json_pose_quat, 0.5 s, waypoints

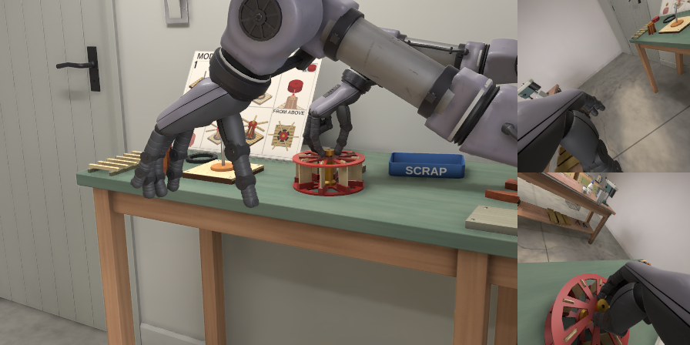R 501 -357 899, -1 0 -100, 87 50 -1, 18, tips 15 30 124, 22 63 125, 5 64 125, -12 43 56, -28 41 51. L 456 264 989, 0 0 -100, -99 15 0, 96, tips 15 12 123, 26 -106 124, 5 -106 125, -16 -106 122, -40 -102 103. Base. Camera 121 875 1190, 39 -89 -25, -92 -39 -3
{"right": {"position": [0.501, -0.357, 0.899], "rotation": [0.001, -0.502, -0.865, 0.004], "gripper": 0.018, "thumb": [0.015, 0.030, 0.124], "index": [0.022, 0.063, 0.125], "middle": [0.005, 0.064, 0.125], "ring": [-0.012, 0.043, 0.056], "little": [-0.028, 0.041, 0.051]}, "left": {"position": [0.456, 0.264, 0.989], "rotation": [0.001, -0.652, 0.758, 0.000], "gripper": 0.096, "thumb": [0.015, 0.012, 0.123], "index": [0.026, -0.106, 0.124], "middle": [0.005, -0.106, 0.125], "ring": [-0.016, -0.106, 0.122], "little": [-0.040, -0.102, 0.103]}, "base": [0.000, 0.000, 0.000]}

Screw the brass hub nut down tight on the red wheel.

{"right": {"position": [0.503, -0.356, 0.899], "rotation": [0.001, -0.877, -0.480, 0.002], "gripper": 0.003, "thumb": [0.016, 0.040, 0.121], "index": [0.022, 0.058, 0.123], "middle": [0.005, 0.059, 0.123], "ring": [-0.012, 0.042, 0.056]}}
